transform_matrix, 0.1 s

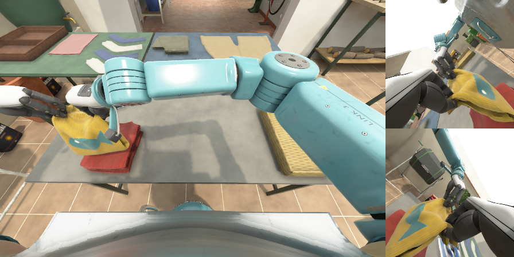R 387 273 1047, 25 33 -91, 18 91 38, 2, tips 14 35 125, 20 52 126, 4 53 127. L 384 385 1046, 25 -33 -91, -19 90 -38, 1, tips 12 -36 125, 17 -52 126, 3 -52 126. Base. Head 0 56. Camera 147 0 1331, 56 0 -83, 0 -100 0
right matrix: -0.953 0.176 0.247 0.387 0.254 0.909 0.331 0.273 -0.167 0.378 -0.911 1.047; gripper: 0.002; thumb: 0.014 0.035 0.125; index: 0.020 0.052 0.126; middle: 0.004 0.053 0.127
left matrix: -0.949 -0.191 0.251 0.384 -0.269 0.905 -0.329 0.385 -0.164 -0.380 -0.910 1.046; gripper: 0.001; thumb: 0.012 -0.036 0.125; index: 0.017 -0.052 0.126; middle: 0.003 -0.052 0.126
base: 0.000 0.000 0.000
head: 0.001 0.979

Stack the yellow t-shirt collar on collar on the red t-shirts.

right matrix: -0.953 0.176 0.247 0.386 0.254 0.909 0.331 0.274 -0.166 0.378 -0.911 1.046; gripper: 0.000; thumb: 0.017 0.057 0.117; index: 0.020 0.038 0.120; middle: 0.005 0.043 0.122
left matrix: -0.949 -0.191 0.251 0.383 -0.270 0.905 -0.329 0.385 -0.164 -0.380 -0.910 1.046; gripper: 0.000; thumb: 0.017 -0.057 0.117; index: 0.019 -0.037 0.120; middle: 0.005 -0.045 0.122
head: 0.003 0.977
